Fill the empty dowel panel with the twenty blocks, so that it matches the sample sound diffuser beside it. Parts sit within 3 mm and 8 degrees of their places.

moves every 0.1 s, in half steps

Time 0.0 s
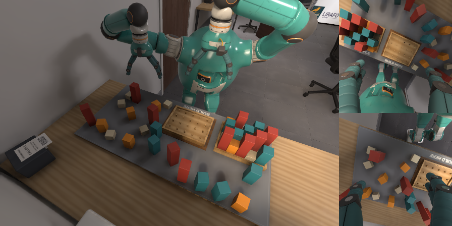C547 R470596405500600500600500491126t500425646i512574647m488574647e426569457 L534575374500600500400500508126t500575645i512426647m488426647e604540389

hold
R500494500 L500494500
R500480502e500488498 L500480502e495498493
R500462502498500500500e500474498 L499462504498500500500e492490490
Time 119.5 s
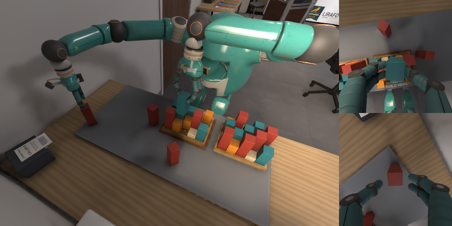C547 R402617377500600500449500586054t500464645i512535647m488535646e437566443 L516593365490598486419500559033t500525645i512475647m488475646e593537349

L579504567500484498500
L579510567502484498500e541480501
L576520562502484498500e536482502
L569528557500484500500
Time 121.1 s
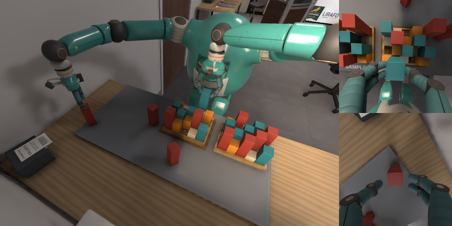C547 R402617377500600500449500586054t500464645i512535647m488535646e437566444 L541607386494599485410501543033t500525645i512475647m488475646e602536348

L500520502
L500532502
L500544500e489518493
L500550498e487522493
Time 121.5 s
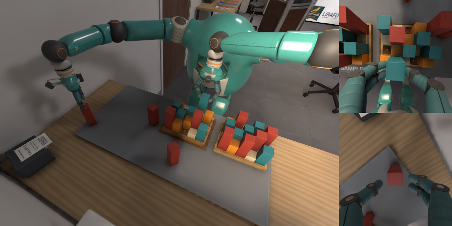C547 R402618377500600500449500586054t500464645i512535647m488535646e436566443 L541614386494599485410501543033t500525645i512475647m488475646e600539347

L500552500e485524493
L500552502
L500548500
L500536500
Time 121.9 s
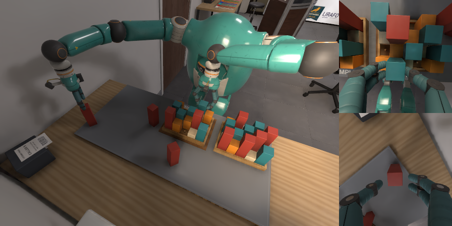C547 R402618377500600500449500586054t500464645i512535647m488535646e437566444 L541625386494599485410501543033t500525645i512475647m488475646e596545345

L500524500
L500518500
L500514500
L500512500
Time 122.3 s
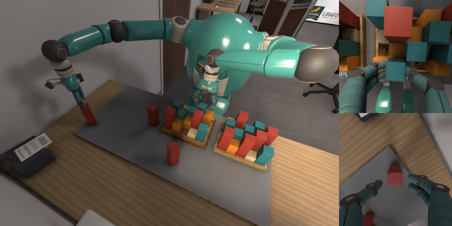C547 R402617377500600500449500586054t500464645i512535647m488535646e437566444 L540629386494599485410501543033t500525645i512475647m488475646e595548344

L500510500
L500506500
hold
hold
L500500500
hold
hold
hold
L500500500
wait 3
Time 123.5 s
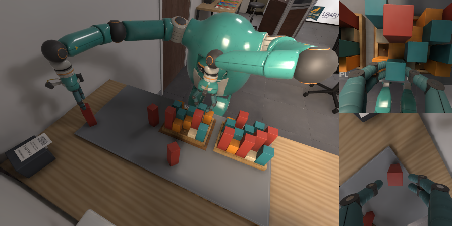C547 R402617377500600500449500586054t500464645i512535647m488535646e436566443 L540630386494599485410501543033t500525645i512475647m488475646e595549344

R502520500500502500500t500505500i500495500m500495500 L500502500t500488496i500510497m500510497
R502540500 L500504500t500496499i500503499m500503499
R502540500t500505500i500495500m500495500 Lt500501500i500499500m500499500
R500526500t500505500i500495500m500495500 L502500500t500502500i500498500m500498500
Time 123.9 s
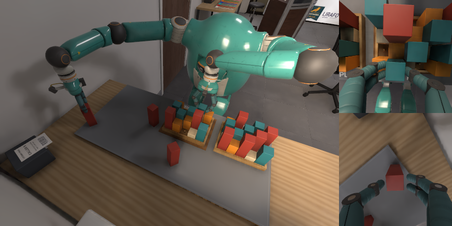C547 R402624377500600500449500586046t500468645i512531647m488531646e436569444 L540630386494599485410501543035t500526645i512474647m488474646e595549344

R500512500t500504500i500495500m500495500 L502486500t500503500i500497500m500497500
Rt500504500i500495500m500495500 L500468498t500504500i500496500m500496500
R500500500t500504500i500495500m500495500 L498448489502502498500t500509500i500492500m500492500
Rt500504500i500495500m500495500 L496434472502506498500i500493500
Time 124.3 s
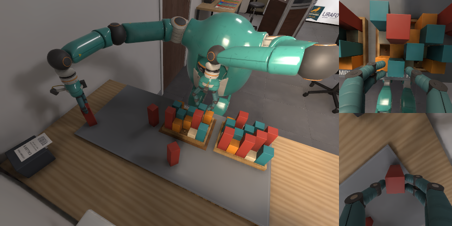C547 R402625377500600500449500586036t500473645i512526647m488526647e436570444 L540623385494599485410501544045t500531645i512469647m488470646e598546344

Rt500501500i500499500m500499500 L493436449502514498500m500495500
R500500500t500507498i500495498m500496498 L490448428505520497500
R500498500t500514496i500490497m500491497 L489466413505522497500e550500495
R500494500t500518494i500487496m500487496 L488480407505524497500
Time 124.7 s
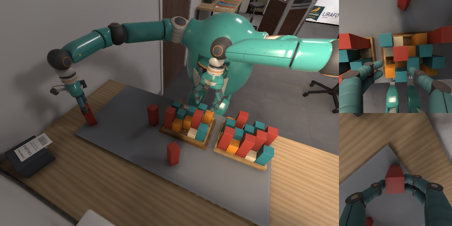C547 R402625377500600500449500586034t500474645i512524646m488524646e436570444 L538612370494599489416501555054t500536645i512465647m488465646e609543344

R504482499 L487492405505526497500
R511470498t500517494i500486496m500486496 L487498403505526497500
R536454494500496500500 L487504405505526497500
R561444491500490500500 L487510405503526497500
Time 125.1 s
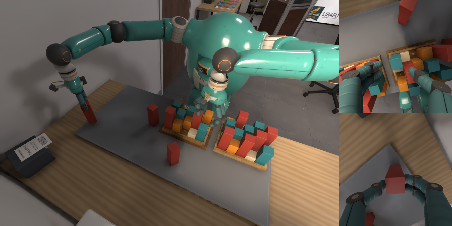C547 R406619377500600500448500586033t500475645i512524646m488524646e436567445 L535611350495600495428500570055t500537645i512465647m488465646e613548342

R578442489500488500500 L488514405503528497500
R589448489500488498500 L486518407503526497500e481522494
R593452488500486498500 L486522407503526497500e470522495
R593456488500486498500 L488528409501526494500e466526496
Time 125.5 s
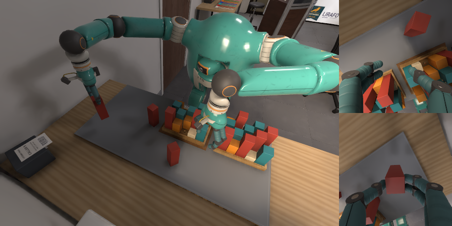C547 R424607374500600500440500580033t500475645i512524646m488524646e435562448 L533615329497600499443499582055t500537645i512465647m488465646e609554341

R593458488500486498500 L488534415501524496500e462528498
R595462487500486498500 L488538426501520496500
R595460487500486500500 L493532449500512498500
R597466487500486498500 L497528477500506500500
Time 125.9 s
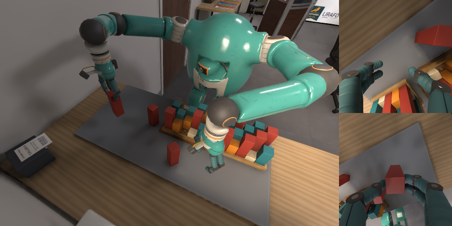C547 R445599372500600500432500573033t500475645i512524646m488524646e437559444 L530623314500600501455500590055t500537645i512465647m488465646e601560340

R597466487500486498500 L498514491
R597468487500486498500e520474466 L498504498498502500500
R597468487500486500500e525462469
R599468487500484500500e531464464 Le500492502
